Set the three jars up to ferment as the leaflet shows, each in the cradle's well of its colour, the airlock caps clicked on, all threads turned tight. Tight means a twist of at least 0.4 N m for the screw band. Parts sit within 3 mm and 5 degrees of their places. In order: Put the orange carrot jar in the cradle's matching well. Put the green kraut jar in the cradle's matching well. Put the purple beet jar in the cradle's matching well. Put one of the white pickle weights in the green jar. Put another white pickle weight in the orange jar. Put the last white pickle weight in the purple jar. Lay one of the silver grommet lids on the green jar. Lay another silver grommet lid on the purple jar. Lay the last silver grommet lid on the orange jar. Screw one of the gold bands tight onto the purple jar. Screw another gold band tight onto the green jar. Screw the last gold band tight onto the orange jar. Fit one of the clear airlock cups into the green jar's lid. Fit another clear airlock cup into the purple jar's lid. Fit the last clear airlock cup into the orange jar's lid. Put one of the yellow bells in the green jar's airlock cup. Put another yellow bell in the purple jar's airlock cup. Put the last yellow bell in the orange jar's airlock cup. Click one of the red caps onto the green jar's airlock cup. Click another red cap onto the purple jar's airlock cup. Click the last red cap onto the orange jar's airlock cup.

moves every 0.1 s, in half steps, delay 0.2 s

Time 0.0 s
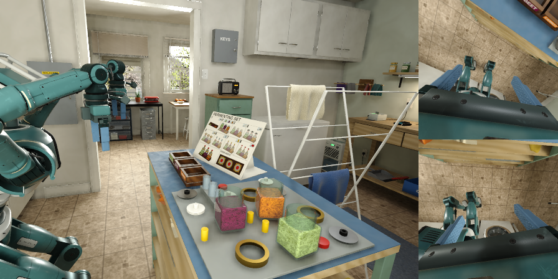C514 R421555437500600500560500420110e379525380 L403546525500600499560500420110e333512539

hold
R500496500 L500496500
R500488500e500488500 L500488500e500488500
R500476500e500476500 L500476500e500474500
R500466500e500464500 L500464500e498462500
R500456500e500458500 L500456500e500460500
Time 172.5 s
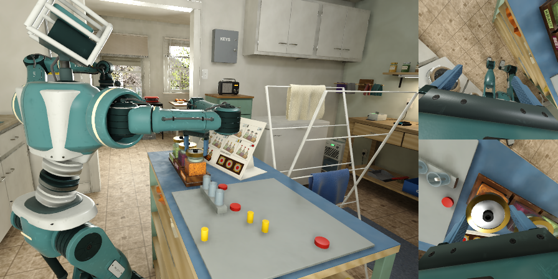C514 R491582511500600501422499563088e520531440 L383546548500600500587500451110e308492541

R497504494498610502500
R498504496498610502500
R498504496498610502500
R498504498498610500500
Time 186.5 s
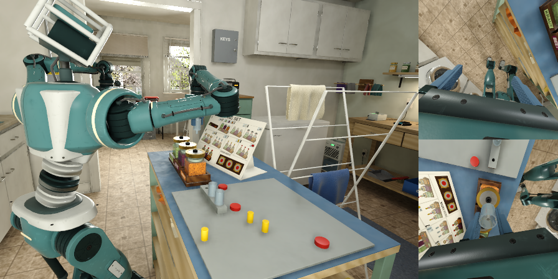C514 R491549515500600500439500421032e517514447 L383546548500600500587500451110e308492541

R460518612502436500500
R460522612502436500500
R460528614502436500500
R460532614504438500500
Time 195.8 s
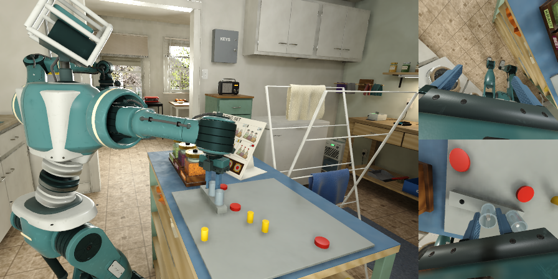C514 R511598462500600501578500438033e510530387 L383546548500600500587500451110e308492541

R490398525500512500500
R482392546500516500500
R474398571498518502500
R468414593498520502500e546484612 Le500500500
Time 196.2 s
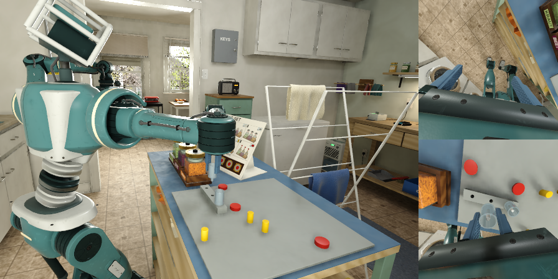C514 R510581466500600501575500433033e510530388 L383546548500600500587500451110e308492541

R462432610498520500500
R459448618500522498500
R455468623500522500500
R455478625502522500500
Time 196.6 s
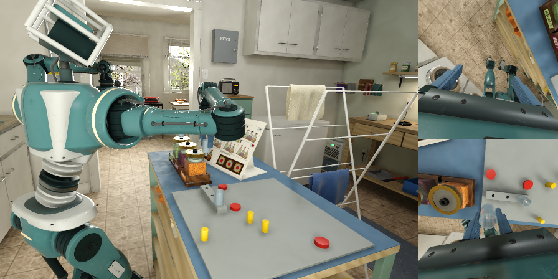C514 R503564485500600500564500423033e519527410 L383546548500600500587500451110e308492541

R455486627502522500500
R455494627502522500500e477478625
R457500622502520500500
R460504616502518500500
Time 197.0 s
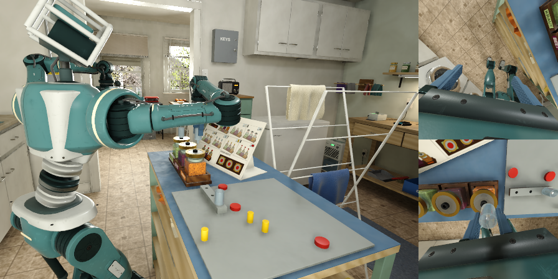C514 R493559511500600500551500414033e520523439 L383546548500600500587500451110e308492541

R465508602502514500500
R473510583502512498500
R481514558502508498500
R491520531
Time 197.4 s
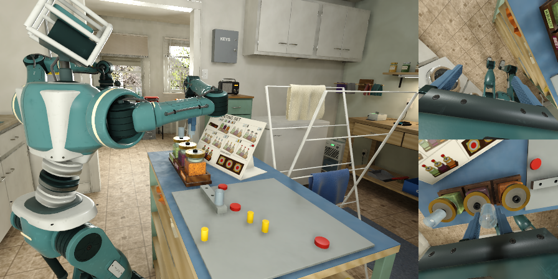C514 R484560534500600500540500408033e512520463 L383546548500600500587500451110e308491541

R497520514
hold
hold
hold
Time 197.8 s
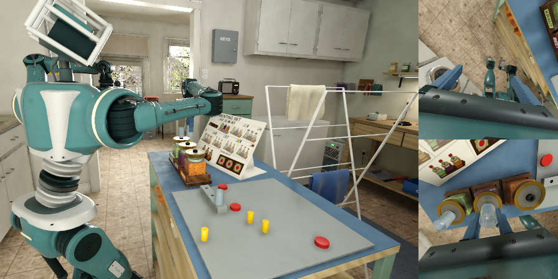C514 R482564541500600500537500407033e508521470 L383546548500600500587500451110e308492541

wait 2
R500502500
R496506498
R494510499
R492510499
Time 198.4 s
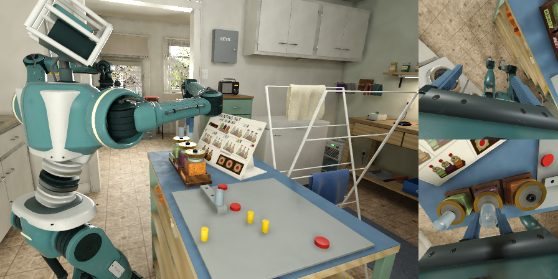C514 R482564541500600500538500407033e508521470 L383546548500600500587500451110e308492541

R492508499
R494508501
R496510500
R498512500
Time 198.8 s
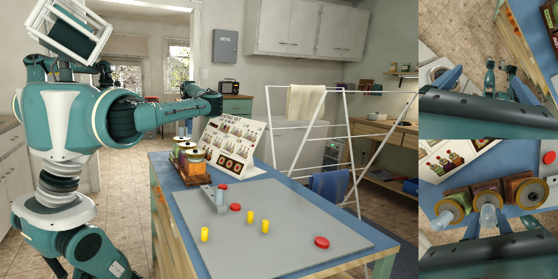C514 R480566540500600500538500407033e508522470 L383546548500600500587500451110e308492541

R500512500
R500512500
R498512500
R500512500
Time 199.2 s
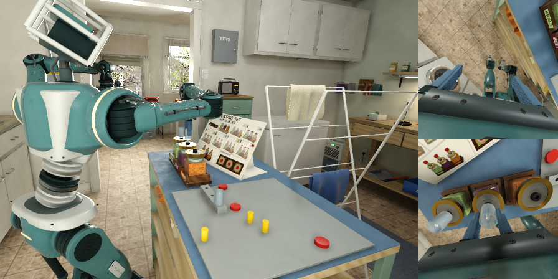C514 R480568540500600500538500407033e508523470 L383546548500600500587500451110e308492541

R500512500
R500512500
R500512500
R500512500
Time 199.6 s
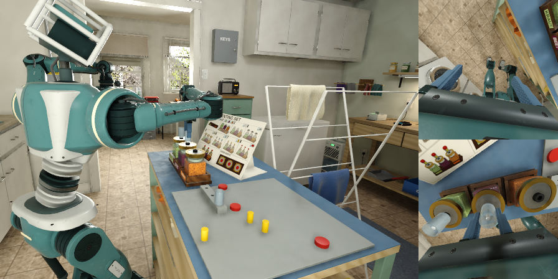C514 R480571540500600500538500407033e508524470 L383546548500600500587500451110e308492541

R500510500
R500506500
hold
R500500500
hold
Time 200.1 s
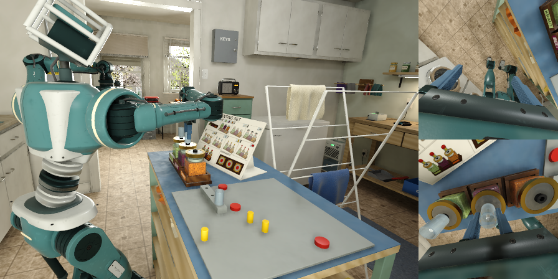C514 R480572540500600500538500407033e508525470 L383546548500600500587500451110e308492541

hold
hold
hold
hold
R500500500500500500519
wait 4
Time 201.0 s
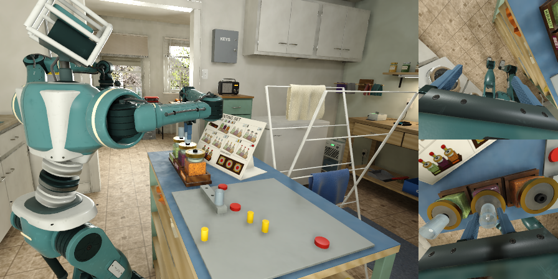C514 R480572540500600500538500407044e508525470 L383546548500600500587500451110e308492541

R500486500
R500462500
R501442494
R507438483
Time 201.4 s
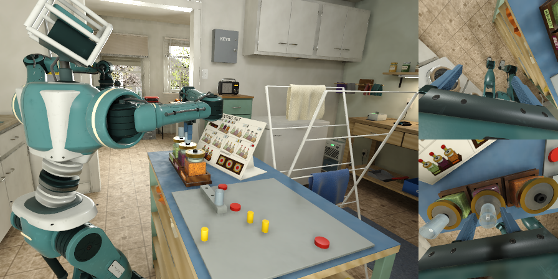C514 R480571540500600500538500407052e508525470 L383546548500600500587500451110e308492541

R516452458
R526474429
R537494404
R544512390
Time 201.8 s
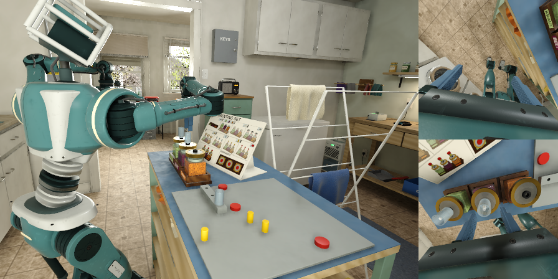C514 R481560536500600500538500407052e510520467 L383546548500600500587500451110e308492541

R545526381498500502500
R545532379
R547538379
R547542379
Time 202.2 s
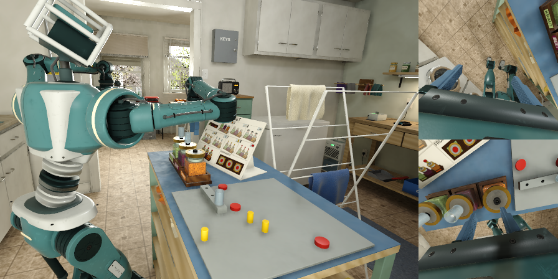C514 R490561514500600501538501407052e519523445 L383546548500600500587500451110e308492541

R545544379
R545544381
R545546381
R545548381
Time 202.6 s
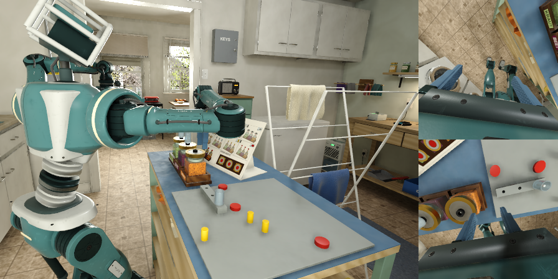C514 R502571486500600501538501407052e519529409 L383546548500600500587500451110e308492541

R542546388
R541544396500502500500
R536540408e442502415
R529534425e452502438
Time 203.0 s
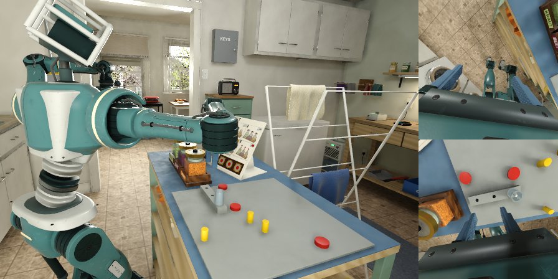C514 R511581462500600500538501407052e507529383 L383546548500600500587500451110e308492541

R520530452e468500463
R510528473e484500481
R503522488
R502508498
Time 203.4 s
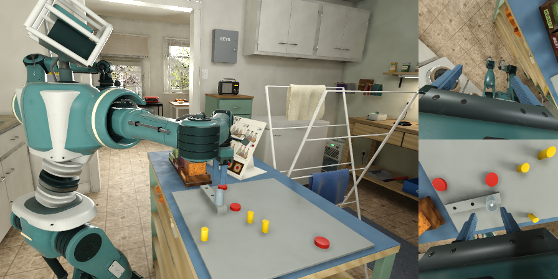C514 R517587449500600501537501407052e500529374 L383546548500600500587500451110e308491541

hold
hold
R500500500
hold
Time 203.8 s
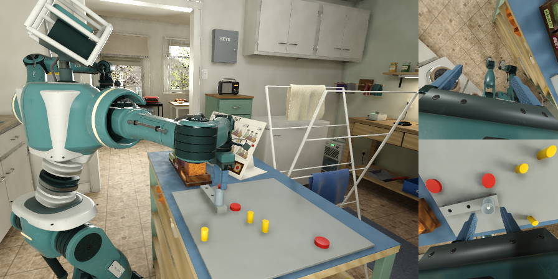C514 R517590447500600500537500407052e499530373 L383546548500600500587500451110e308492541

hold
R500514500
R500530500
R500538500
R502538498
R500534498
